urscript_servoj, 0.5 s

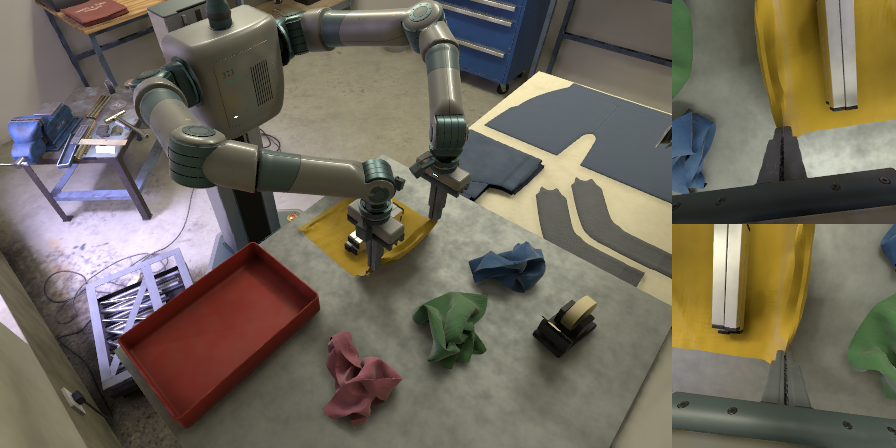R joints 103 18 -113 74 -73 75 -37, 718 -111 68, 0 0 -100, 100 -4 0, 2. L joints 105 17 -119 71 -68 73 -44, 727 116 67, 0 1 -100, -100 4 0, 2. Torso joints 660. Base. Camera 1134 -585 887, -51 45 -73, 70 71 -5
servoj([1.7958, 0.3175, -1.9796, 1.2830, -1.2655, 1.3120, -0.6529]) # right
rq_move(251) # right
servoj([1.8354, 0.2883, -2.0761, 1.2443, -1.1853, 1.2657, -0.7765]) # left
rq_move(251) # left
set_torso([0.660])
set_base([0.000, 0.000, 0.0000])

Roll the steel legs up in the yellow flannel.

servoj([1.8638, 0.3686, -1.9697, 1.4391, -1.2651, 1.3222, -0.5570]) # right
rq_move(249) # right
servoj([1.9132, 0.3442, -2.0704, 1.4127, -1.1974, 1.2585, -0.6764]) # left
rq_move(247) # left
set_base([0.000, 0.000, 0.0004])
